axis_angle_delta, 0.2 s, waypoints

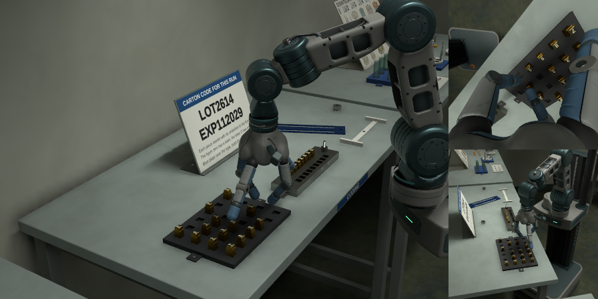R 514 94 981, -1 -2 -100, 77 -64 1, 21, tips 0 -20 157, 124 0 138, 0 20 158, -124 0 138. Base. Camera 706 1186 1604, -9 -90 -42, -99 11 -3

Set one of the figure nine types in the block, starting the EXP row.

position: 1.2 2.2 -2.6; rotation: 0.91 -0.41 0.07 1.1; gripper: 2.1; thumb: 0.0 0.0 0.0; index: 0.0 0.0 0.0; middle: 0.0 0.0 0.0; ring: 0.0 0.0 0.0
base: 0.0 0.0 0.0
